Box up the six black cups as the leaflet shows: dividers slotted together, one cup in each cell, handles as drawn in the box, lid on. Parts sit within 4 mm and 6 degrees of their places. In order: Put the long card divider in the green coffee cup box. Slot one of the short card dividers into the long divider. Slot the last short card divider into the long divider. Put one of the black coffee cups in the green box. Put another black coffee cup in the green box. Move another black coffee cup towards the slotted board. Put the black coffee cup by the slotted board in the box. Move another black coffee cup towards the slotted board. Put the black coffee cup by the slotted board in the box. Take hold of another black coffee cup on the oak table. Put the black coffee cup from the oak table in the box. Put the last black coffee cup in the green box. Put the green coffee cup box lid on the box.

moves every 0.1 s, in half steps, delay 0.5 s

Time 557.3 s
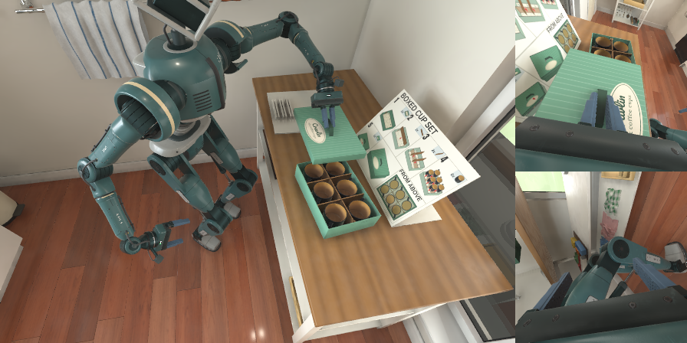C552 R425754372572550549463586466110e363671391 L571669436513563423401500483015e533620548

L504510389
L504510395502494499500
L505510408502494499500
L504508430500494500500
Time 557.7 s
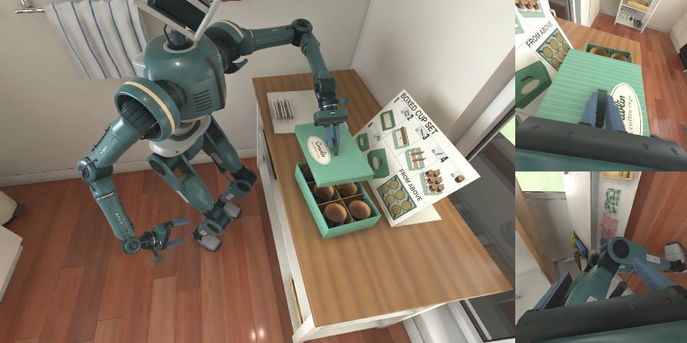C552 R425754372572550549463586466110e363671391 L571671409516563424402500480015e547620522

L504504455
L504502479
hold
hold
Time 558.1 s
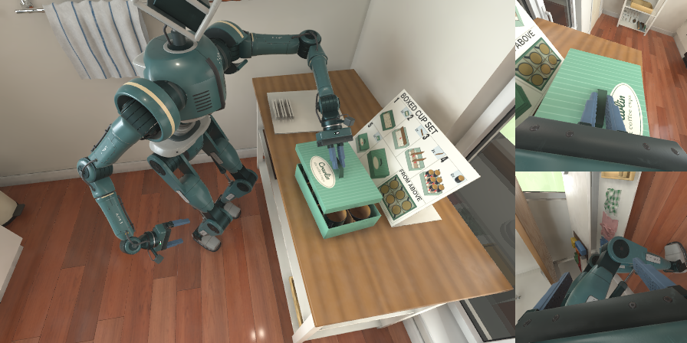C552 R425754372572550549463586466110e362671391 L572673389518563425403500476015e551621505

hold
hold
L514506496503498507500
L522512490506498513500
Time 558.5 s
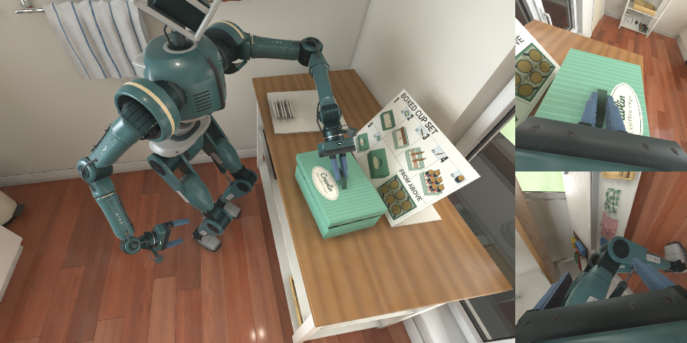C552 R425754372572550549463586466110e362671391 L572673380520563425403500474015e551623494

L518516490
L505520498502500504500e499504492
L501518502
L497514503
L491510504
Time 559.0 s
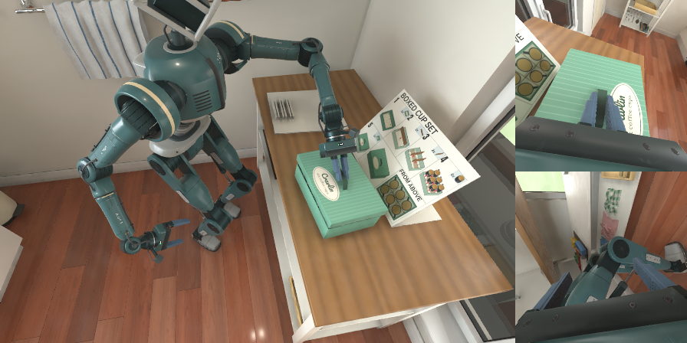C552 R425754372572550549463586466110e362671391 L574675379518565426404496473015e551623492

L488506507
L490510507500500500500
L493518503499500498500
L498520501498500495500
